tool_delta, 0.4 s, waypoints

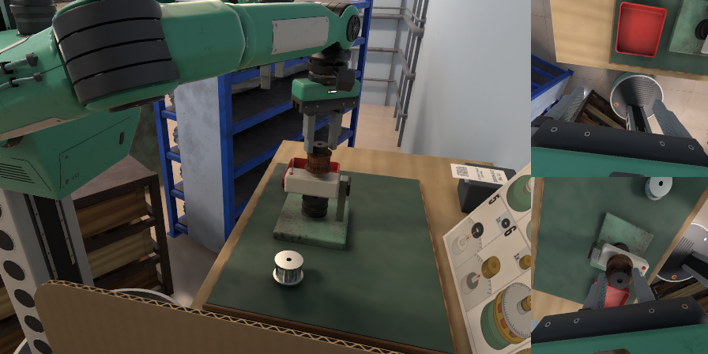R 108 282 668, 0 100 1, -94 0 -33, 39. L 21 221 929, 0 100 0, -29 0 -96, 110. Camera 476, 1 47 88, 100 -1 0

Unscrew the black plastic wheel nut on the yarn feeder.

R500499500501500607500 L500500500500500500500
